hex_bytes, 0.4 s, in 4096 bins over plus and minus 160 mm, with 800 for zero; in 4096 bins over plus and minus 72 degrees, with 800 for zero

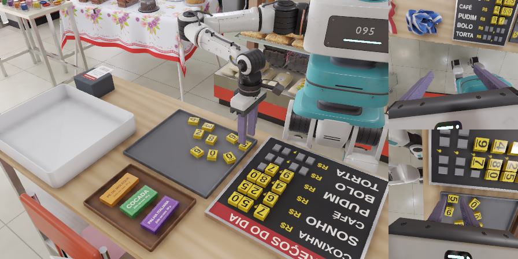R 138 668 819, 0 100 0, -63 0 -78, 44. L 576 414 748, 0 100 0, -93 0 36, 128. Base. Camera 1573, -3 61 79, 100 5 0

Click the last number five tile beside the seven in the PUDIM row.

7D67EA868800800800A88800800800800800800000800800800
